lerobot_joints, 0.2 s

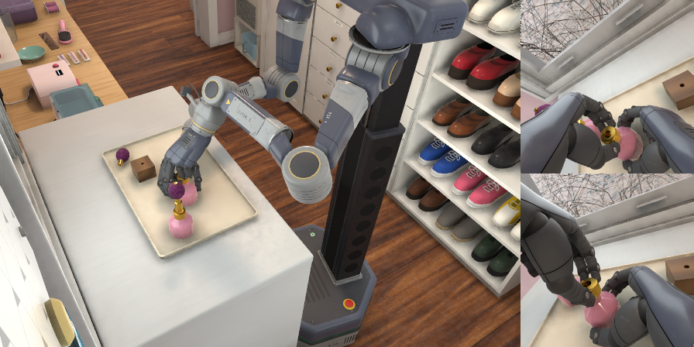R joints -32 15 9 80 38 -41 23, 508 127 35, -4 83 -55, 100 5 1, 52, tips 16 12 124, 24 79 125, 7 79 125, -10 43 56, -22 42 50. L joints 35 68 -92 103 30 -93 90, 508 133 91, 1 -1 -100, -91 -41 -1, 21, tips 16 -29 124, 24 -64 125, 5 -65 124, -10 -43 56, -22 -42 51. Torso joints 767. Base. Camera 623 983 936, -25 -67 -70, -95 32 3
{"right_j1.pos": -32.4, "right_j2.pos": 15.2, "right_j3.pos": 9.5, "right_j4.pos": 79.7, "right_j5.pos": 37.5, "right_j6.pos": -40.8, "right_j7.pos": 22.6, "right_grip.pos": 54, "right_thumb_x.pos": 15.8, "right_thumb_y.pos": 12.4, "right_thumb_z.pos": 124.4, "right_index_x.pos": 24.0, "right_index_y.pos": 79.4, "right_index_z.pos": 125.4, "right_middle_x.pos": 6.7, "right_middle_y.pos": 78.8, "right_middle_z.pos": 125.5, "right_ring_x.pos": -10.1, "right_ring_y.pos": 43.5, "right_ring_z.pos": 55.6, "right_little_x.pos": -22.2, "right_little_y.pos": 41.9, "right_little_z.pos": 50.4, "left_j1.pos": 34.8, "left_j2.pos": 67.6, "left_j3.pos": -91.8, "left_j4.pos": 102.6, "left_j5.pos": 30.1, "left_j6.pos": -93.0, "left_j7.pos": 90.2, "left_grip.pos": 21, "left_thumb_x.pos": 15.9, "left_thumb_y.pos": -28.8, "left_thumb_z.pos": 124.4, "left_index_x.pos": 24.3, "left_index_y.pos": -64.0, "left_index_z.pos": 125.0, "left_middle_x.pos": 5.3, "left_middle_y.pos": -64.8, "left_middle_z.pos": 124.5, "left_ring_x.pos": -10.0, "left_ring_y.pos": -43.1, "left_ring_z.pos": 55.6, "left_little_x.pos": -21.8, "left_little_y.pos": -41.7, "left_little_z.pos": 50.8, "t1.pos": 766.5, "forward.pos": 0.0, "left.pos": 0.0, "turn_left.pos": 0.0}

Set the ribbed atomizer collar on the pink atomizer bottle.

{"right_j1.pos": -32.3, "right_j2.pos": 15.3, "right_j3.pos": 9.5, "right_j4.pos": 79.5, "right_j5.pos": 37.6, "right_j6.pos": -40.8, "right_j7.pos": 22.4, "right_grip.pos": 38, "right_thumb_x.pos": 14.1, "right_thumb_y.pos": 34.3, "right_thumb_z.pos": 121.3, "right_index_x.pos": 23.0, "right_index_y.pos": 70.3, "right_index_z.pos": 124.3, "right_middle_x.pos": 6.3, "right_middle_y.pos": 67.6, "right_middle_z.pos": 123.1, "right_ring_x.pos": -10.4, "right_ring_y.pos": 42.9, "right_ring_z.pos": 55.8, "right_little_x.pos": -21.6, "right_little_y.pos": 41.5, "right_little_z.pos": 50.7, "left_j1.pos": 45.3, "left_j2.pos": 69.4, "left_j3.pos": -95.4, "left_j4.pos": 106.0, "left_j5.pos": 35.0, "left_j6.pos": -73.0, "left_j7.pos": 66.8, "left_grip.pos": 6, "left_thumb_x.pos": 15.9, "left_thumb_y.pos": -45.8, "left_thumb_z.pos": 119.4, "left_index_x.pos": 22.7, "left_index_y.pos": -54.9, "left_index_z.pos": 122.1, "left_middle_x.pos": 6.3, "left_middle_y.pos": -57.8, "left_middle_z.pos": 122.5, "left_ring_x.pos": -10.1, "left_ring_y.pos": -43.3, "left_ring_z.pos": 55.4, "left_little_x.pos": -21.4, "left_little_y.pos": -41.7, "left_little_z.pos": 50.8, "t1.pos": 766.1, "forward.pos": 0.0, "left.pos": 0.0, "turn_left.pos": 0.0}
